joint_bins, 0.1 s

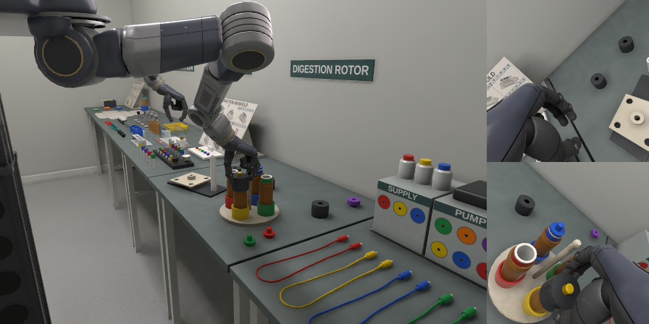R joints 27 93 -122 106 40 -58 102, 478 -87 921, 0 0 -100, 100 3 0, 45, tips 13 17 124, 24 77 126, 6 76 125, -9 40 59, -21 40 53. L joints 90 91 -95 106 84 -48 9, 451 379 1033, 0 0 -100, -99 15 0, 23, tips 15 -28 124, 24 -66 125, 6 -66 125, -10 -40 66, -22 -39 60. Torso joints 637. Base. Camera 27 -891 1245, 48 83 -29, 87 -50 -1

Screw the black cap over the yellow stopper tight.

115 121 137 117 142 97 155 78 129 128 128 128 128 128 128 128 128 128 128 128 128 128 128 128 129 129 128 129 128 128 61 128 128 128 128 128 128 128 128 128 128 128 128 128 128 128 127 128 128 128
